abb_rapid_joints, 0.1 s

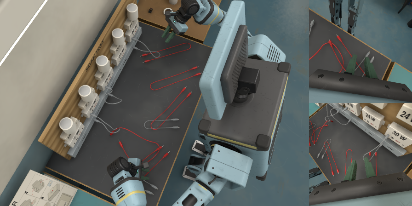R joints 53 53 -10 118 83 -93 -16, 471 -296 253, 34 47 -81, 82 -57 1, 24. L joints 108 74 -105 115 110 -91 -122, 302 350 127, -49 -19 -85, -34 94 -1, 24. Torso joints 459. Base. Camera 219 489 1446, 13 -34 -93, -92 -39 1
T_ROB_R: MoveAbsJ [53.2,53.2,-9.7,117.7,82.5,-93.4,-15.6], vmax, fine, tool0;
T_ROB_R: g_MoveTo 23.8;
T_ROB_L: MoveAbsJ [108.3,74.3,-104.8,114.9,110.5,-91.1,-122.0], vmax, fine, tool0;
T_ROB_L: g_MoveTo 24.0;
Set_torso [458.8];
Set_base [0.0,0.0,0.0];

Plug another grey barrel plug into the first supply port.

T_ROB_R: MoveAbsJ [51.6,55.5,-5.6,116.5,95.7,-97.4,-29.9], vmax, fine, tool0;
T_ROB_L: MoveAbsJ [104.5,73.0,-106.6,118.0,101.2,-91.4,-132.0], vmax, fine, tool0;
Set_base [0.1,0.0,0.0];
